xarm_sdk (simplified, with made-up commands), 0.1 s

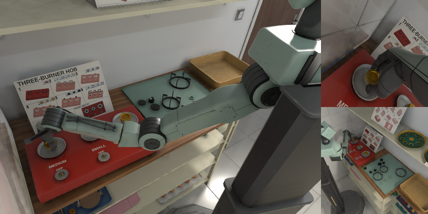R 327 723 113, 0 0 -100, 89 46 0, 46, tips 20 22 148, 31 88 150, 8 88 150, -13 52 67. Base. Camera -385 467 909, 72 -23 -65, -22 -97 9
arm.set_servo_cartesian([326.9, 723.1, 113.2, 179.8, 0.1, 117.6])
arm.set_gripper_position(341)
arm.move_thumb(19.9, 22.4, 148.4)
arm.move_index(30.7, 88.1, 149.7)
arm.move_middle(8.0, 87.5, 149.8)
arm.move_ring(-13.4, 52.2, 67.0)
base.move(0.0, 0.0, 0.0)

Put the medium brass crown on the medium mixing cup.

arm.set_servo_cartesian([327.0, 723.3, 114.0, 179.8, 0.1, 117.6])
arm.set_gripper_position(390)
arm.move_thumb(19.9, 17.4, 148.4)
arm.move_index(30.6, 93.1, 149.7)
arm.move_middle(8.0, 92.5, 149.8)
arm.move_ring(-13.4, 52.2, 68.0)
